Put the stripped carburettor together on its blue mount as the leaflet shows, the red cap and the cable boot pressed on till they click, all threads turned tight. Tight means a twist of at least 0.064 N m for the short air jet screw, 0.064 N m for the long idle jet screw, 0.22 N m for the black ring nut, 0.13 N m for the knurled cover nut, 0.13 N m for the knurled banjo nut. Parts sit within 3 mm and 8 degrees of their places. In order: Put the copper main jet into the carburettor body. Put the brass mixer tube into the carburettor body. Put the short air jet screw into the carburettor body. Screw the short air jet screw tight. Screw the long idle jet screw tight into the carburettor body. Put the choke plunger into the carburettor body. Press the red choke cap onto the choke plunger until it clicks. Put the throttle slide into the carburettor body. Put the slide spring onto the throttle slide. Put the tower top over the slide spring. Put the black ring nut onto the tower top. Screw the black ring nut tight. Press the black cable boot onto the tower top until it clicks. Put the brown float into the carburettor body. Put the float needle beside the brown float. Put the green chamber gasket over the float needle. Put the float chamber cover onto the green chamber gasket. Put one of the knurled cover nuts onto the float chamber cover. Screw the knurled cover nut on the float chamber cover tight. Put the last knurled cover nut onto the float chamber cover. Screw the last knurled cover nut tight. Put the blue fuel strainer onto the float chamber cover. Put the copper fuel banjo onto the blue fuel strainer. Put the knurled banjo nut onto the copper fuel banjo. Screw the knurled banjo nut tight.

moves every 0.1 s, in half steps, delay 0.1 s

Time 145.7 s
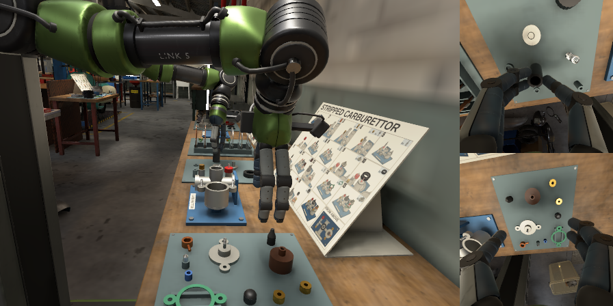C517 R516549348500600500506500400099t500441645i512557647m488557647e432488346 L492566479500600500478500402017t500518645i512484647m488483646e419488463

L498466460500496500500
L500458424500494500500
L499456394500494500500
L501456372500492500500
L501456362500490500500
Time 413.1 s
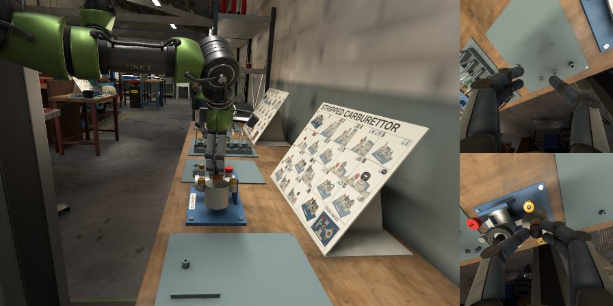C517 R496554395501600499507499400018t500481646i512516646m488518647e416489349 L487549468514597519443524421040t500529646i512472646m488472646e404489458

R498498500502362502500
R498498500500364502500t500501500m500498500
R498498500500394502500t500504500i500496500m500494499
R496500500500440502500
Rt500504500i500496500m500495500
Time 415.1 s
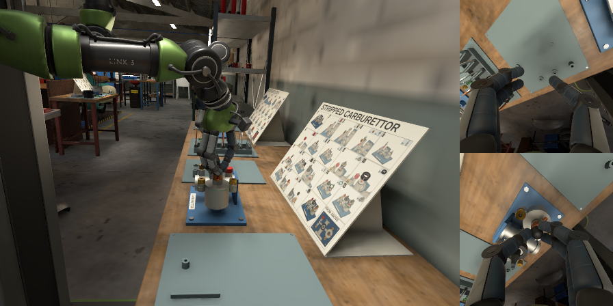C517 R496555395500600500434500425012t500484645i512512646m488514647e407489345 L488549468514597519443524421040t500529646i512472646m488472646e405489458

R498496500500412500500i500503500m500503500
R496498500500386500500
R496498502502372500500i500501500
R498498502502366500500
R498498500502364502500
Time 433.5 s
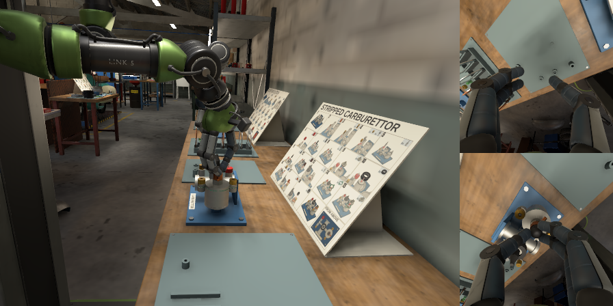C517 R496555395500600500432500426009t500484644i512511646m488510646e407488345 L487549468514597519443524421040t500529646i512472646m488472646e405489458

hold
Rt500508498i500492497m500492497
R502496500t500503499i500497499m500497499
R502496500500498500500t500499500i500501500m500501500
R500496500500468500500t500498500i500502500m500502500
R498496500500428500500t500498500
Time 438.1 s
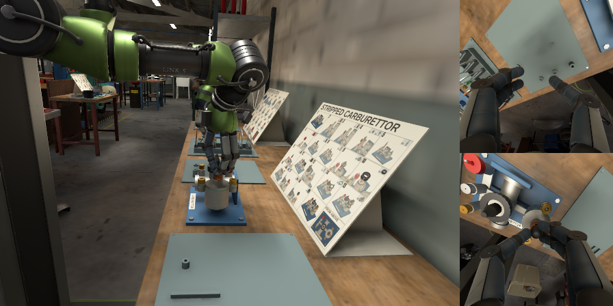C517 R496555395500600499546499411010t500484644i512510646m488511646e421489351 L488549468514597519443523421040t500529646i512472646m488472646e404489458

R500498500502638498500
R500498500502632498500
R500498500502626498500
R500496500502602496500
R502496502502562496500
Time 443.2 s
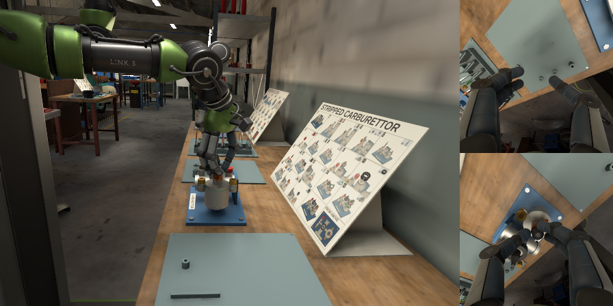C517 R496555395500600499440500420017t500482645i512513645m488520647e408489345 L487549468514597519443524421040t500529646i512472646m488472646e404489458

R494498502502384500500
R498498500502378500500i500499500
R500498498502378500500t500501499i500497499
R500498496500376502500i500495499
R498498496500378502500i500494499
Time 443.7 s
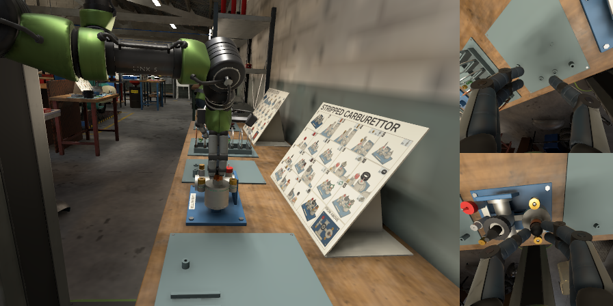C517 R495555395501600500527500404018t500483644i512515646m488520647e420489350 L488549468514597519443524421040t500529646i512472646m488472646e404489458

R498498498500404502500t500501500i500494498
R498500498500446502500t500497502i500499500m500497500
Ri500501500m500493499
R496500500t500497501
R496500500m500494499
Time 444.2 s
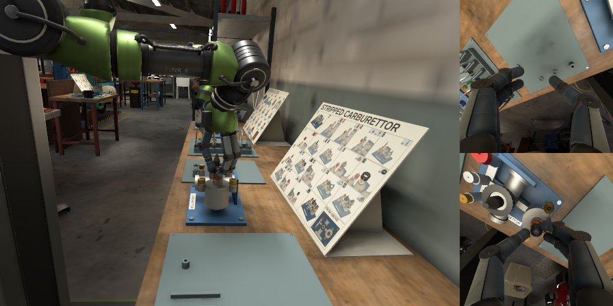C517 R495555394500600501572500431018t500480646i512515646m488516647e427488353 L488549468514597519443524421040t500529646i512472646m488472646e404489458

Rm500495500
Ri500499500m500495500
Ri500499500m500495500
Ri500499500m500495500
Ri500499500m500495500
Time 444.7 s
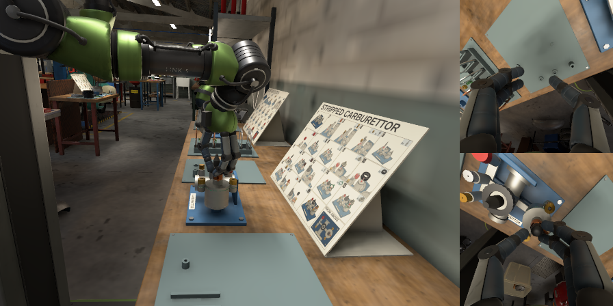C517 R495555394500600500572500431016t500479646i512516647m488508647e427488353 L488549468514597519443524421040t500529646i512472646m488472646e404489458

Rt500505498i500496499m500497498
Rt500512496i500492497m500493496
Rt500517493i500487495m500489494
hold
R498498502500520500500i500486495m500491496
R500498502500554500500m500496498
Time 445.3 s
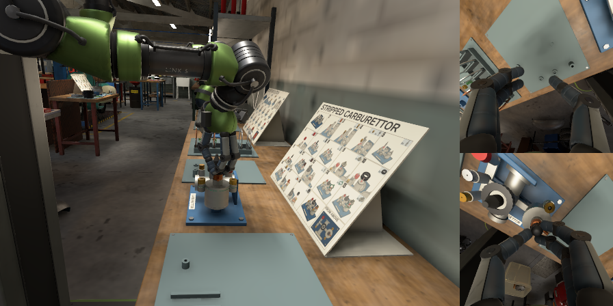C517 R495555394500600500572500430005t500486643i512515646m488501643e426488353 L487549468514597519443524421040t500529646i512472646m488472646e404489458

R500498502500582500500t500512495i500485494m500498499
R500498502500594498500i500485494m500500501
R500500502500596498500t500510497i500487495m500502502
R500500502500596498500t500511495i500486494m500501501
R500500502502596498500t500512495i500485494m500499500
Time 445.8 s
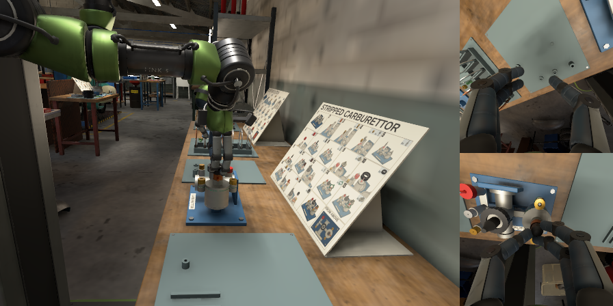C517 R495555395500600499516499401004t500486643i512514646m488500644e416489349 L487549468514597519443524421040t500529646i512472646m488472646e404489458

R502500502502596500500m500498499
R502500500502576500500m500496498
R500500500500542498500i500487495
R500500500500516498500i500485494
hold
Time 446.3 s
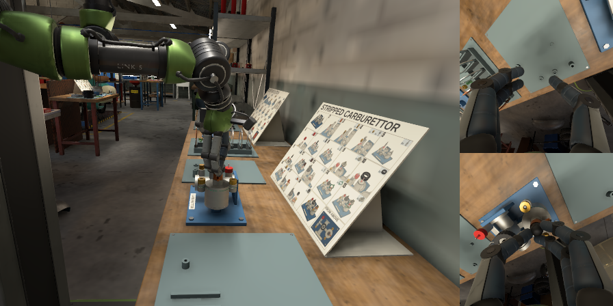C517 R495555396500600500461500408005t500486643i512514646m488501644e409489346 L487549468514597519443524421040t500529646i512472646m488472646e405489458

hold
Rm500498500
Rt500505498i500493497m500499500
Rt500499500i500500501m500500499
Rt500498500i500501500m500502500
Rt500497500i500502500m500503500
Ri500503499m500503500
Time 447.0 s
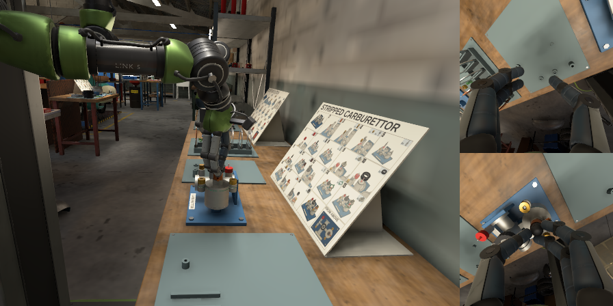C517 R495555396500600500459500409009t500484643i512517647m488502644e409489346 L487549468514597519443524421040t500529646i512472646m488472646e405489458

Rt500498500m500503500
Rt500501500
Rt500503500i500500501m500503501
R500498496500470500500i500499500m500504501
R498496494498426500500i500499500
R498494494500390500500
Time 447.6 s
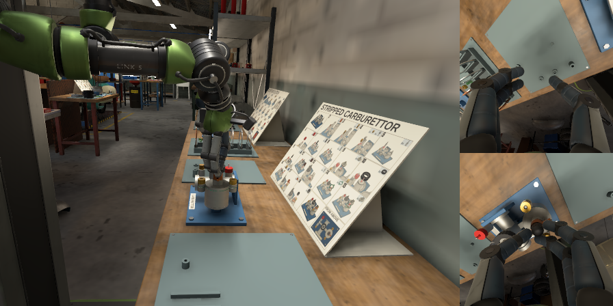C517 R495555396500600500476499403010t500484644i512518646m488504643e411489347 L487549468514597519443524421040t500529646i512472646m488472646e405489458

R498496494500374500500
R500496494502368500500t500502499m500503501
R500496494502368500500
R498498496502396502500
R498500498500440502500t500499500m500507503
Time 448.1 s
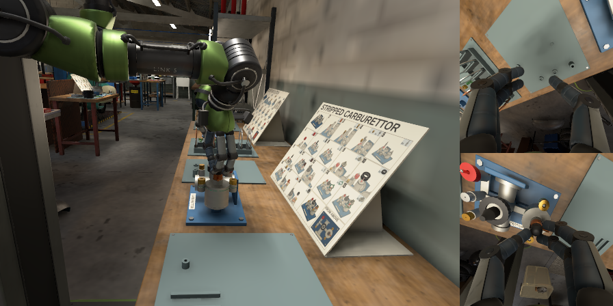C517 R495555394501600500565499424012t500483644i512518646m488507644e425488352 L488549468514597519443524421040t500529646i512472646m488472646e404489458

Rt500496501i500495500m500505502
Rt500496502
hold
Ri500499500
Rt500507498i500495498m500495499
Rt500513495i500490496m500490496
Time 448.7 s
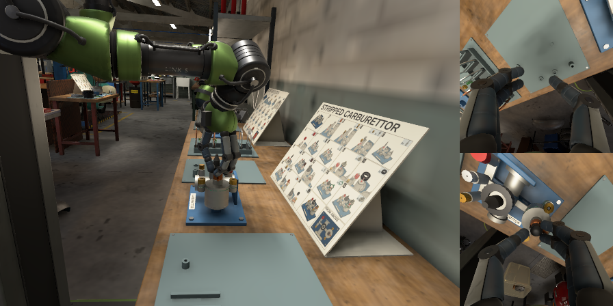C517 R495555394501600500572499431017t500480645i512515647m488512646e427488353 L487549468514597519443524421040t500529646i512472646m488472646e404489458

Rt500516493i500486495m500487495
Rt500510495i500488495m500493497
R498500500500520500500t500508497i500488496m500498500
R498500502500554500500
R498500502500582500500
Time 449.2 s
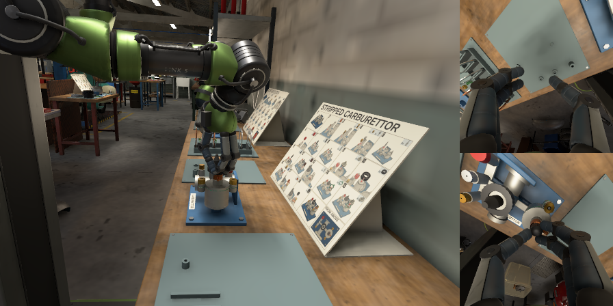C517 R495555394500600500567499426007t500485643i512514646m488505644e425488352 L487549468514597519443524421040t500529646i512472646m488472646e404489458

R498498504502594500500t500509497m500497499
R500500504502596500500t500511496i500487495m500495498
R498500504502596500500t500513495i500487494m500492496
R498500502500596498500i500486494m500491495
R500500502500596498500m500490495
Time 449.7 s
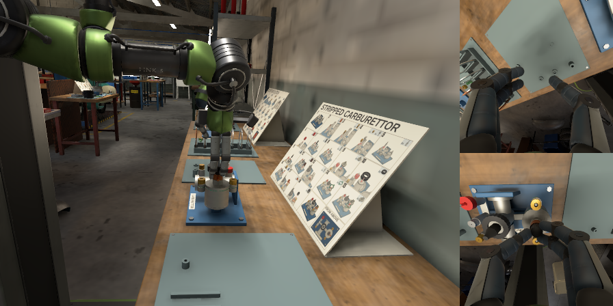C517 R495555395499600500501500400008t500485644i512513646m488507645e414489348 L487549468514597519443524421040t500529646i512472646m488472646e404489458

R500498502500576498500t500514495m500490496
R500498502502544498500
hold
hold
hold
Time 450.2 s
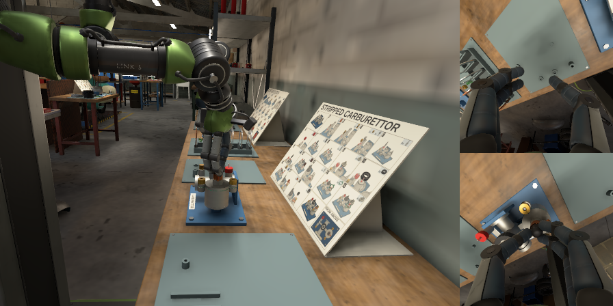C517 R495555395500600500460500408008t500485644i512512646m488508646e409489346 L487549468514597519443524421040t500529646i512472646m488472646e404489458

R498498502t500510496i500491496m500491496
R498496500t500503499i500497499m500497499
Rt500499500i500501500m500501500
Rt500498500i500502500m500502500
Rt500497500i500503500m500503500
R498498500t500496500i500504500m500505500
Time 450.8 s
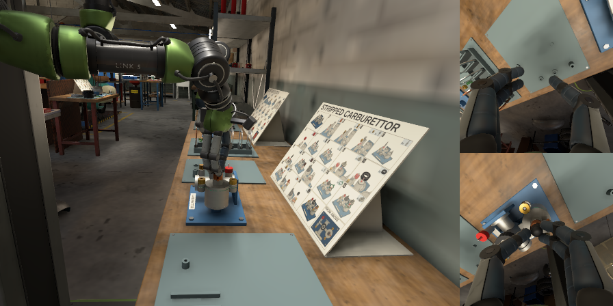C517 R495555395500600500460500408014t500482644i512516646m488511646e409489346 L487549468514597519443524421040t500529646i512472646m488472646e404489458

Rt500495501i500505500m500511500
Rt500497501m500510500
R498496500m500506500
R498478496498498500500
R497458484498496500500t500496500i500505500m500505500
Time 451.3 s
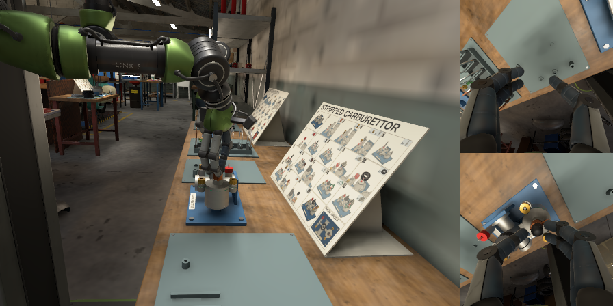C517 R495553395500600500460500408026t500478645i512521646m488521646e409489346 L487549468514597519443524421040t500529646i512472646m488472646e404489458

R498452452500490500500t500493500i500507500m500507500
R498460418500482500500
R500480386500474500500i500504500
R501496368500468500500
R501506362500468500500
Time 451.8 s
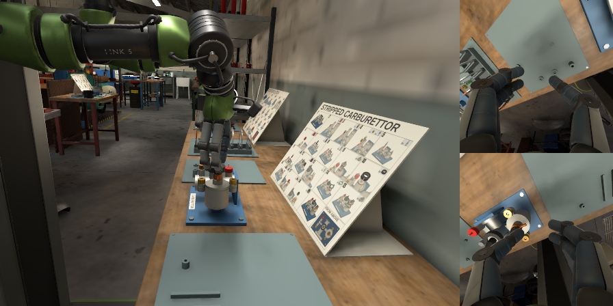C517 R496546376501600500474501403039t500471645i512528646m488528646e405488347 L487549468514597519443524421040t500529646i512472646m488472646e404489458

R501510368498470500500
R502512384498478502500
R501510404498486502500
R499506440
R499502472
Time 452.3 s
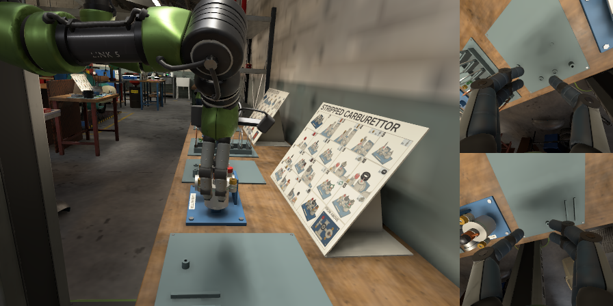C517 R497549352500600501490501401040t500471645i512528647m488528646e410489350 L488549468514597519443524421040t500529646i512472646m488472646e404489458

hold
hold
hold
hold
hold
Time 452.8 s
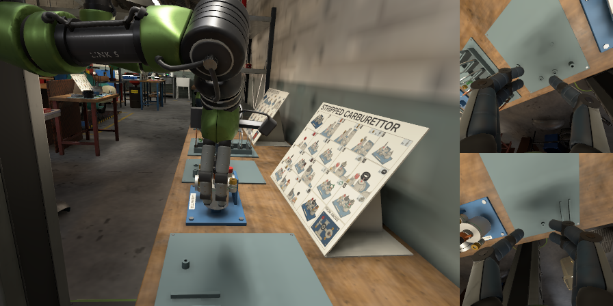C517 R497549351500600500490500401040t500471645i512528647m488528646e410489350 L487549468514597519443524421040t500529646i512472646m488472646e404489458

hold
hold
hold
hold
hold
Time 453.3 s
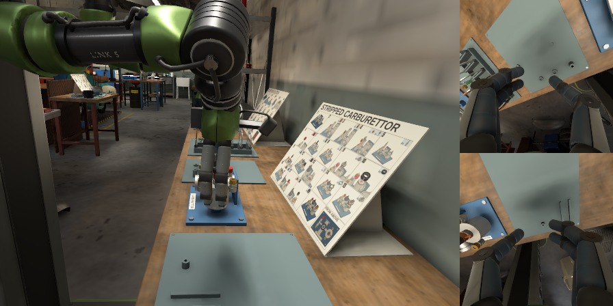C517 R497549351500600500490500401040t500471645i512528647m488528646e410489350 L487549468514597519443524421040t500529646i512472646m488472646e404489458

hold
hold
hold
hold
hold
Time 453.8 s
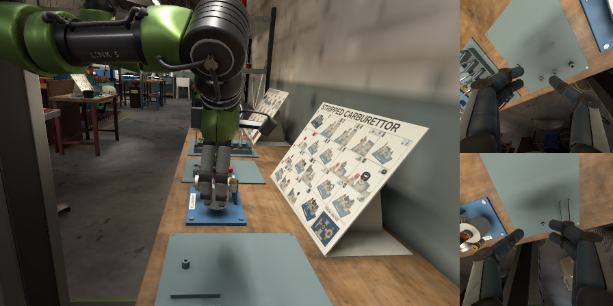C517 R497549351500600500490500401040t500471645i512528647m488528646e410489350 L487549468514597519443524421040t500529646i512472646m488472646e404489458

done
